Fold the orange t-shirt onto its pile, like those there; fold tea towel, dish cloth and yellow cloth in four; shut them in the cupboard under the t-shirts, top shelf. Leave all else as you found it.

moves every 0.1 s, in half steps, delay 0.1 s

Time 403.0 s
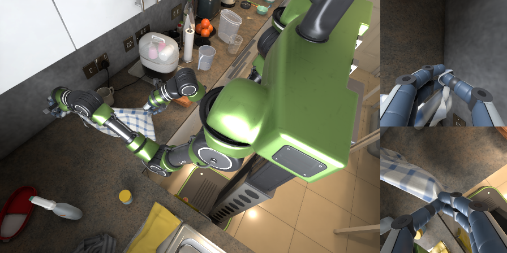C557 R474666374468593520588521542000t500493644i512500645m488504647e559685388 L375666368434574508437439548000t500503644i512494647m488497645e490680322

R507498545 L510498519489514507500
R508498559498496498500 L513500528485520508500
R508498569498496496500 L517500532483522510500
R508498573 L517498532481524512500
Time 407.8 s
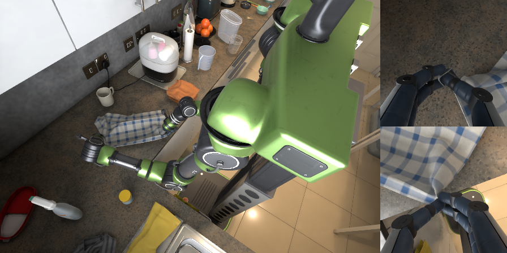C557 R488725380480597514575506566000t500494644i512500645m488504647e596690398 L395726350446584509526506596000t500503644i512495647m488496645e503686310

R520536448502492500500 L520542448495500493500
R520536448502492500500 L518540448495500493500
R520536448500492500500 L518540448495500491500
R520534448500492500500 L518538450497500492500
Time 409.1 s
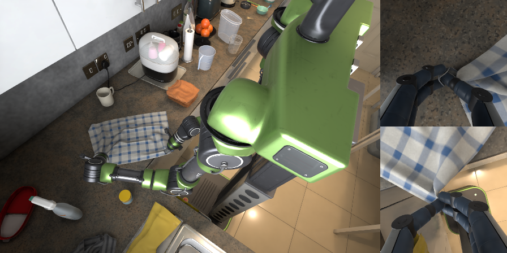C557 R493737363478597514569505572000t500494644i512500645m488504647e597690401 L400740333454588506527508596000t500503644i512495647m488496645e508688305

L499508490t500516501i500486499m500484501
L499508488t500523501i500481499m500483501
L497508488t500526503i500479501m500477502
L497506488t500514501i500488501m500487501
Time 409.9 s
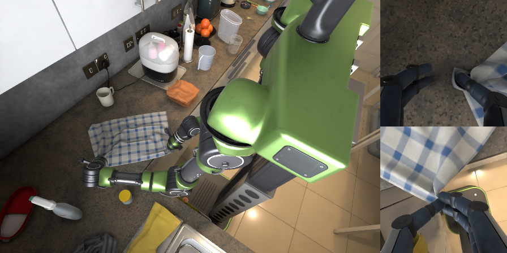C557 R493737363478597514569505572000t500494644i512500645m488504647e597690401 L399742329454588506527508596037t500528645i512474647m488474647e506687305

L498498486
L498496486t500499500
L497486488
L499476490t500499500
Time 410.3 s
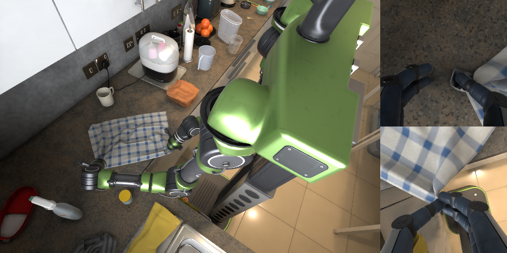C557 R493737363478597514569505572000t500494644i512500645m488504647e597690401 L398742327454588506527508596037t500527645i512474646m488474647e506687304

L503468494
L508464499
L515454506500502498500
L521442510498502496500
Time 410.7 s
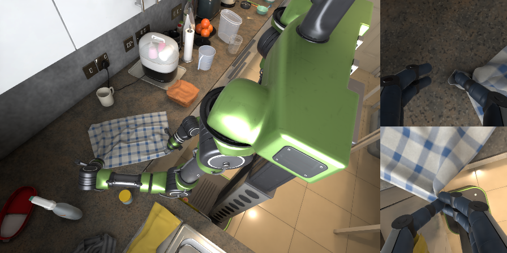C557 R493737363478597514569505572000t500494644i512500645m488504647e597690401 L399737326454588506527508596036t500527645i512474646m488474647e506687304

L524434517499500494500
L528432521499500490500
L529434525498500486500
L531438528498502484500
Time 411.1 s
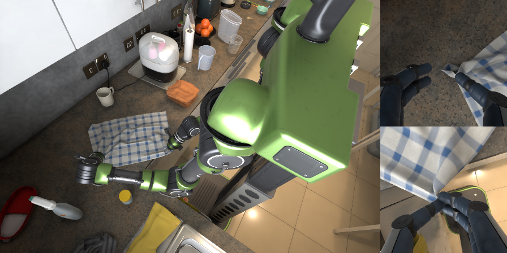C557 R493737363478597514569505572000t500494644i512500645m488504647e597690401 L403726329458590505528507596036t500527645i512474646m488474647e507688304

L527450527498500486500
L520462520499500490500
L513478511499500494500
hold
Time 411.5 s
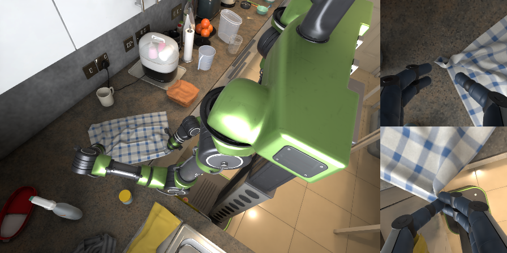C557 R493737363478597514569505572000t500494644i512500645m488504647e597690401 L407718333465594504528506596036t500527645i512474646m488474647e505687306

hold
hold
L502502500498504496500t500505500i500496500m500496500
L502506498497506494500t500513500i500488500m500487500
L500514498493512487500t500519500i500482500m500481500
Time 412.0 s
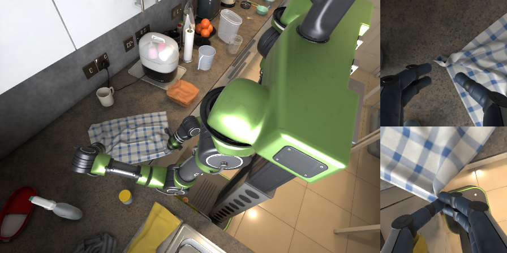C557 R493737363478597514569505572000t500494644i512501645m488504647e597690401 L407717333466594504529506595037t500528645i512473647m488473647e504687306

L500520496492516483500i500485500m500485500
L498522496490518481500
L499522494488518481500
L501522494488518481500
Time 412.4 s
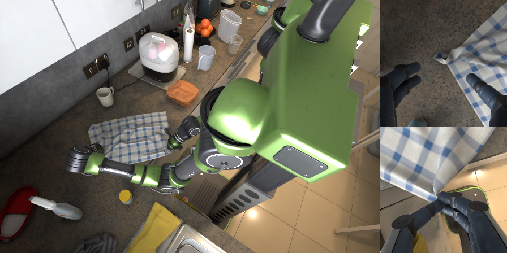C557 R493737363478597514569505572000t500494644i512501645m488504647e597690401 L407721332475597502538508592072t500545645i512456647m488456647e498685307

L501524494488518481500
L500524496490516481500
L500528496490516483500
L502532496492512485500
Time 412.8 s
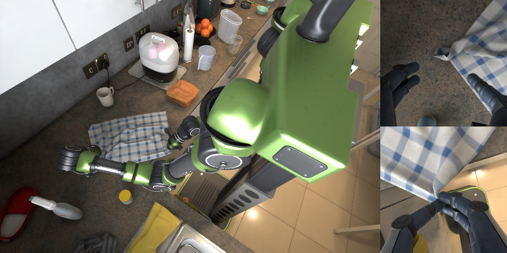C557 R493737363478597514569505572000t500494644i512501645m488504647e597690401 L407725331487599497549509587074t500546645i512455647m488455647e490682308

L502536498493510489500
L502540498495506493500
L502542500
L504538500
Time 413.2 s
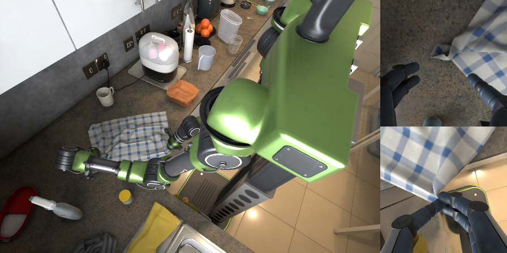C557 R493737363478597514569505572000t500494644i512501645m488504647e597690401 L407732330495600493555508583074t500546645i512455647m488455647e486679309

L504528500500502500500
L504516500
hold
L502500500
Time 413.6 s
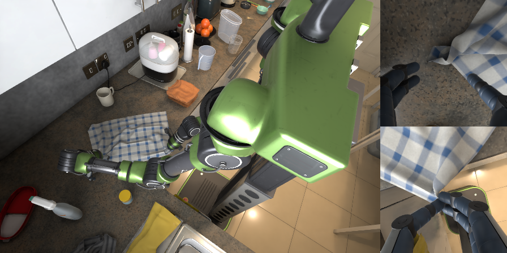C557 R493737363478597514569505572000t500494644i512501645m488504647e597690401 L407738330495600493556508582074t500546645i512455647m488455647e486679309

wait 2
L500500500
L500504500
L498510498
L496514498
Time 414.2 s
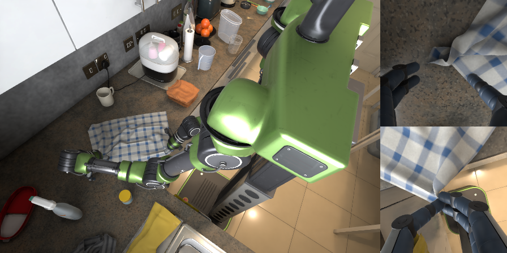C557 R493737363478597514569505572000t500494644i512501645m488504647e597690401 L407739330495600493556508582074t500546645i512455647m488455647e485679309

L494514497
L492512499
L488506497
L484502496
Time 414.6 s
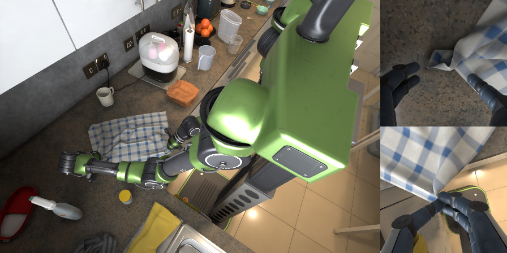C557 R493737363478597514569505572000t500494644i512501645m488504647e597690401 L406741330495600493556508582074t500546645i512455647m488455647e484678309

L482500496
L482498496
L482498496
L483498494
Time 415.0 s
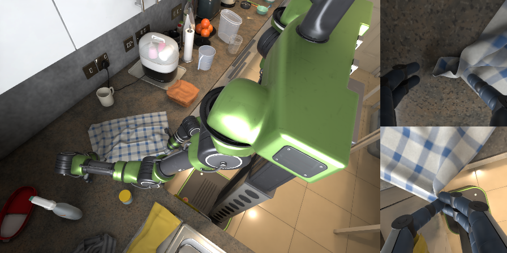C557 R493737363478597514569505572000t500494644i512501645m488504647e597690401 L402742329495600493556508582074t500546645i512455647m488455647e480676309

L483498494
L483496494
L485498494
L482496496
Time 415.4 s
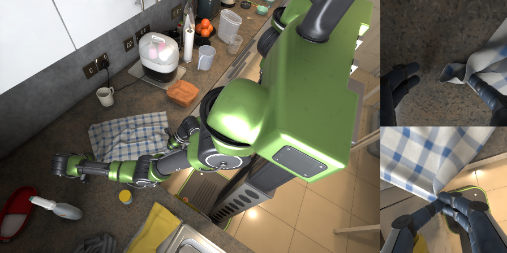C557 R493737363478597514569505572000t500494644i512501645m488504647e597690401 L399742328495600493556508582074t500546645i512455647m488455647e477674309

L482498496
L482496496
L483496494
L483498494
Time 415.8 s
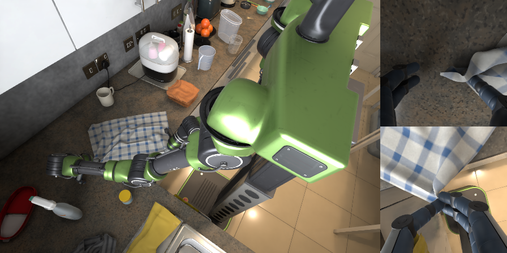C557 R493737363478597514569505572000t500494644i512501645m488504647e597690401 L395742327495600493556508582074t500546645i512455647m488455647e473671309

L483498494
L482498496
L482496496
L482496496
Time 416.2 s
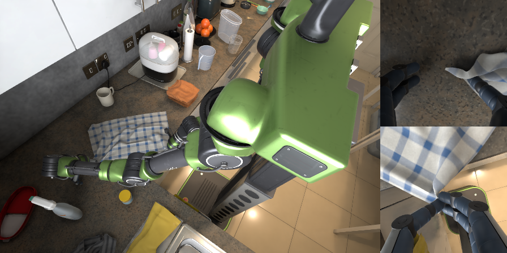C557 R493737363478597514569505572000t500494644i512501645m488504647e597690401 L391742326495600493556508582074t500547645i512455647m488455647e469668308

L486498496
L490498497
hold
hold
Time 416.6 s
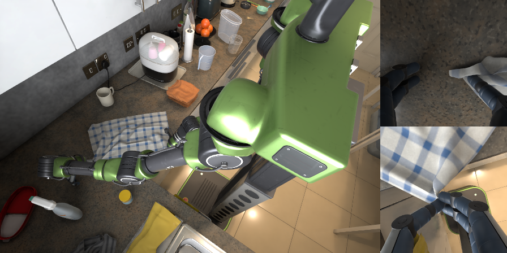C557 R493737363478597514569505572000t500494644i512501645m488504647e597690401 L388742325495600493556508582074t500547645i512455647m488455647e465665308

hold
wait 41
L504498504t500494500i500506500m500506500
L503498508502500498500t500488500i500512500m500512500
L503498510t500488500i500512500m500512500
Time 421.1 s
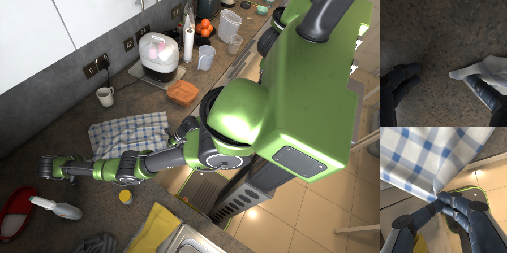C557 R493737363478597514569505572000t500494644i512501645m488504647e597690401 L388742326495600493556508582069t500544645i512458647m488458647e465664308

L501498508t500488500i500512500m500512500
L503500508502498498500t500492500
L503500508t500492499i500506499m500506499
L503498508504500498500t500497500i500503500m500503500
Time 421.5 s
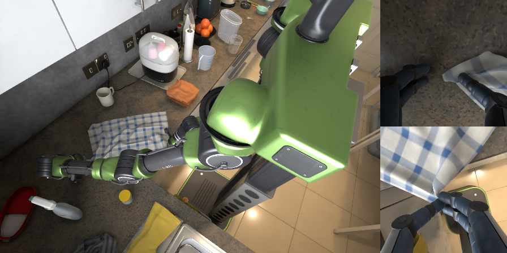C557 R493737363478597514569505572000t500494644i512501645m488504647e597690401 L388742327497600495556506583043t500530645i512471647m488471647e463663309

L501498506t500495499i500504499m500505499
L501498506t500484495i500513497m500513497
L501500506502500498500t500497500i500502500m500502500
L503500508t500489497i500509498m500509498
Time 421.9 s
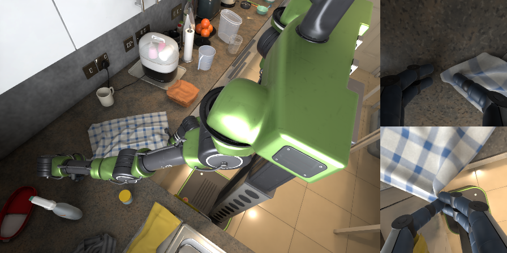C557 R493737363478597514569505572000t500494644i512501645m488504647e597690401 L388743328497600496556505583023t500519643i512479645m488479645e462662309

L503498508504500498500t500507503i500496502m500496502
L503498508
L501498506
L499498506502500498500
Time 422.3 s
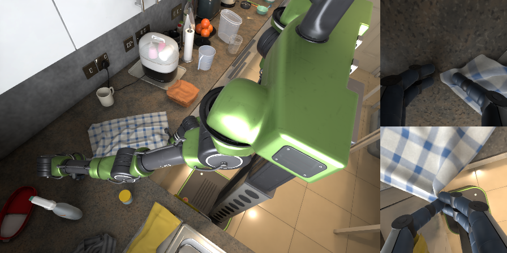C557 R493737363478597514569505572000t500494644i512501645m488504647e597690401 L388743330499600498556502583029t500524645i512477646m488477647e461661309

hold
L500498504502498498500t500501500
L500498502502498498500
hold
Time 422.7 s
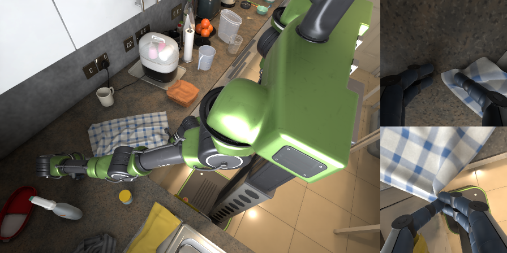C557 R493737363478597514569505572000t500494644i512501645m488504647e597690401 L387743330500600499556501583032t500525646i512476647m488476647e459659309

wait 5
L504496500
hold
hold
hold
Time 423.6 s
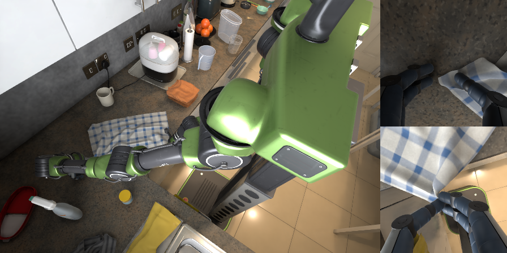C557 R493737363478597514569505572000t500494644i512501645m488504647e598690401 L387743330500600500556500583032t500526645i512476647m488476647e458658309

L506496499
L510496499
L512498497
L512498497
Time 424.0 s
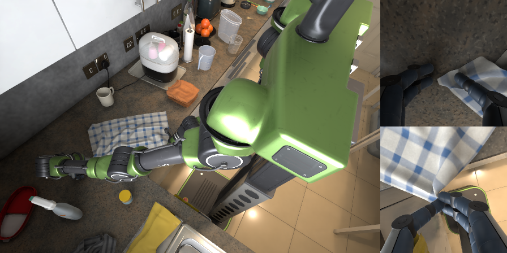C557 R493737363478597514569505572000t500494644i512501645m488504647e597690401 L387743330500600500556500583032t500526645i512476647m488476647e459659309

hold
hold
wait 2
L502498500
L502502500
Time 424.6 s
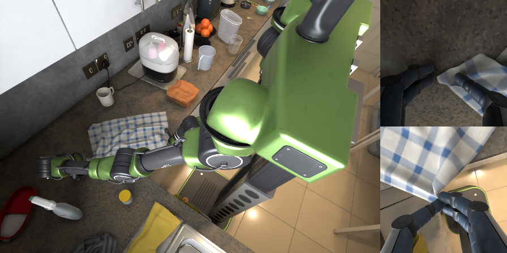C557 R493737363478597514569505572000t500494644i512501645m488504647e597690401 L388743330500600500556500583032t500526645i512476647m488476647e461661309

L504504500
L504506500
L504508500
hold
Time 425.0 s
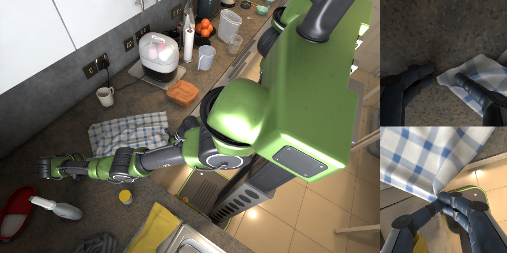C557 R493737363478597514569505572000t500494644i512501645m488504647e597690401 L388743330500600500556500583032t500526645i512476647m488476647e460660309

Lm500499500
hold
hold
L506506501t500496500i500505500m500505500
L506506503
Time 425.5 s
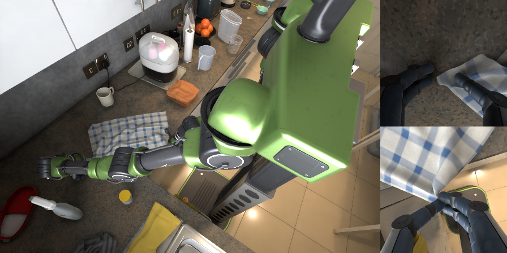C557 R493737363478597514569505572000t500494644i512501645m488504647e597690401 L388743330500600500556500583032t500526645i512476646m488476646e459659309

L508504505t500496500
L510504505t500496500i500505500m500505500
L510506505t500496500i500505500
L510506505m500504500
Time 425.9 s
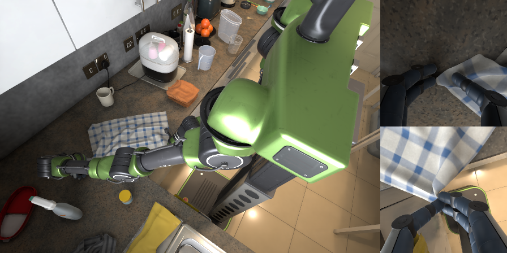C557 R493737363478597514569505572000t500494644i512501645m488504647e597690401 L388743331500600500556500583022t500521645i512481646m488482646e460660309

Lt500496500i500504500m500504500
L510504505i500504500m500504500
Lt500497500i500504500m500504500
L510506505t500497500i500504500m500504500
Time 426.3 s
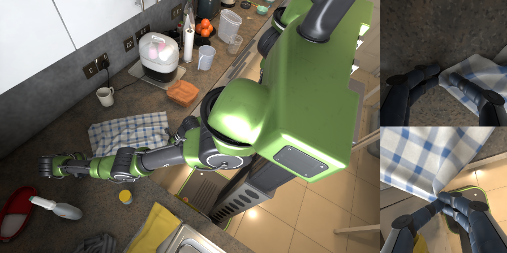C557 R493737363478597514569505572000t500494644i512501645m488504647e597690401 L389744331500600500556500583013t500516645i512486646m488486646e461661309

Lt500497501i500504501m500504501
L510506505t500497501i500504501m500504501
Lt500497500i500504500m500504500
L508506503t500496500i500506500m500506500
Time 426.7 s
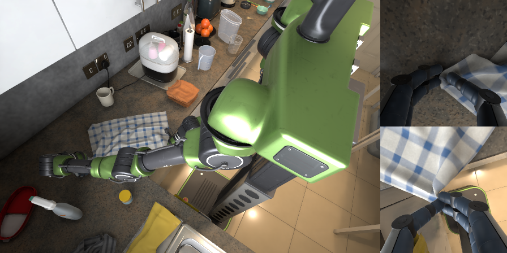C557 R493737363478597514569505572000t500494644i512501645m488504647e597690401 L389743332500600500556500583006t500513645i512490647m488490647e462661310

Lt500496500i500505500
Li500505500m500505500
Lt500496500i500505500m500505500
Lt500496500i500505500m500505500
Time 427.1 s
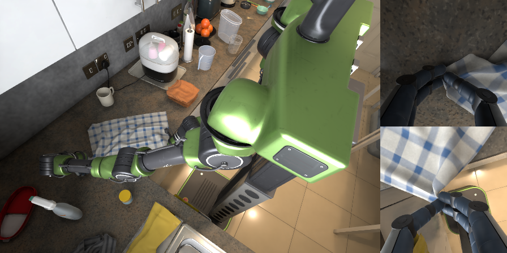C557 R493737363478597514569505572000t500494644i512501645m488504647e597690401 L389743332500600500556500583000t500509645i512496647m488494647e462661310

Lt500496500m500505500
Lt500499499i500501499m500503499
Lt500487494i500510495m500511495
Lt500477487i500518490m500519490
Lt500471482i500523487m500525486
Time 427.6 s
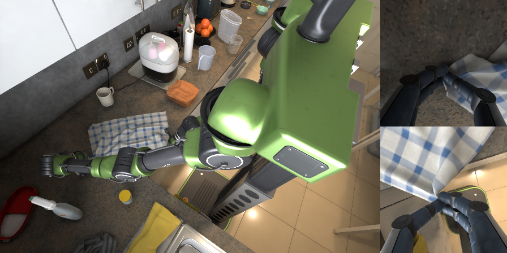C557 R493737363478597514569505572000t500494644i512501645m488504647e597690401 L389743332500600500556500583000t500508645i512499646m488495647e462661310

hold
Li500519488m500524487
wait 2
R502494502 L508494503
R500488502 L508480503502500500500
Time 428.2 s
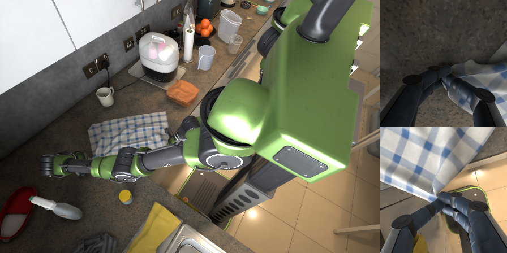C557 R493737363478597514569505572000t500494644i512501645m488504647e597690401 L389743332500600500556500583000t500506644i512504645m488496647e462661310

R499476506 L505460509504500504500
R499464510500502502500 L503442512507502511500
R498454514500506502500 L502434518508502515500
R498450516498508502500 L502432522510502519500
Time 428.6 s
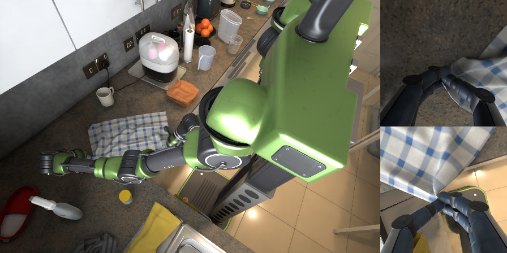C557 R492732364478596514569506572000t500494644i512501645m488504647e597690401 L389737334496600502556500583000t500506644i512504645m488496647e466666310

R496444518498508502500 L499434526514502522500
R494442517500508502500 L497436530515502524500
R494440519500508504500 L497436530515502526500
R496442520500508504500 L497440530515502524500
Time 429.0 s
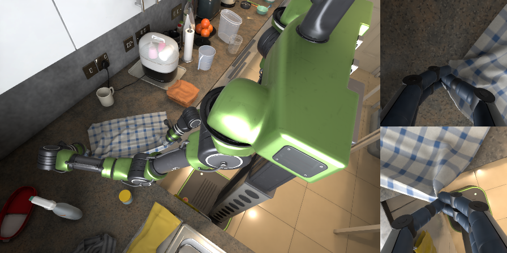C557 R491723367477596514573507568000t500494644i512501645m488504647e596690400 L388725339483598511557501582000t500505644i512504645m488496647e473672309

R500460514500506502500 L500458520510502517500
R501480506 L501478510
Lt500475484
L502498502502500500500
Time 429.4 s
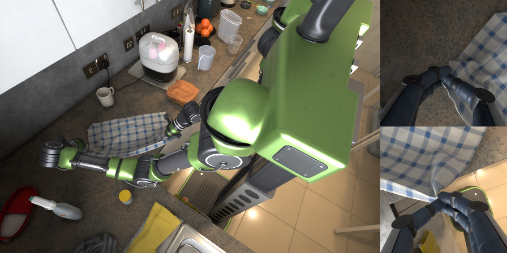C557 R491716369477596515575508566000t500494644i512501645m488504647e595690400 L388718342474595516557502582000t500505644i512504645m488496647e478675309

hold
hold
hold
R501478508500504502500 L499474510505500511500
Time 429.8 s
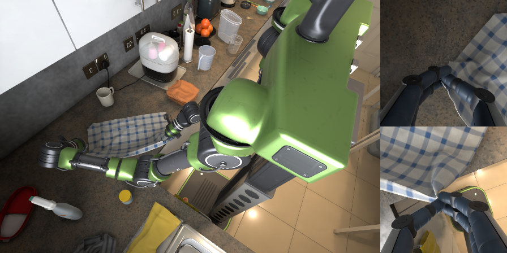C557 R490716369477596515575508566000t500494644i512501645m488504647e595690400 L387718342474595517557501582000t500505644i512504645m488496647e478675309

R498456516498508504500 L494450519510502519500
R498440520498510504500 L493434527513502526500
R498438520498510504500 L495434530515502526500
R498438520500510502500 L495436530515502524500
